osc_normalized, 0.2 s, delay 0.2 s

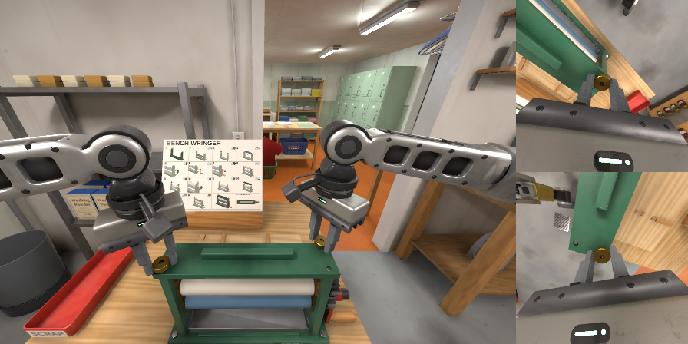R 358 -211 258, 0 1 -100, 95 32 0, 29. L 381 101 259, 0 0 -100, -31 95 0, 28. Base. Head -13 25. Camera 130 -21 537, 88 -21 -42, -23 -97 0

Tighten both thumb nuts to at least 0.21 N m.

[0.000, 0.000, 0.000, 0.001, -0.006, 0.148, 0.26, 0.000, 0.000, 0.000, 0.001, 0.000, -0.690, 1.00, 0.000, 0.000, 0.000, 0.000, 0.000]
